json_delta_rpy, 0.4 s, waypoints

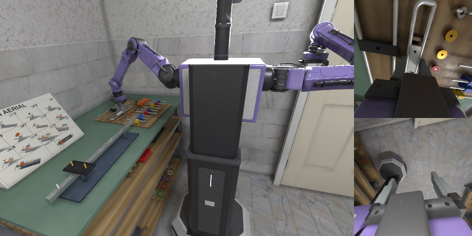R 322 -442 1066, 0 0 -100, 0 -100 0, 94. L 244 710 812, 0 0 -100, -5 -100 0, 37. Base. Camera -732 -41 1315, 85 28 -45, 28 -96 -5

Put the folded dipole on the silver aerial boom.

{"left": {"position": {"x": -7.2, "y": -2.1, "z": 17.9}, "rotation": {"roll": 0.0, "pitch": 0.0, "yaw": -0.5}, "grip": 0.28}, "base": {"forward": 0.7, "left": 0.0, "turn_left": 0.0}}
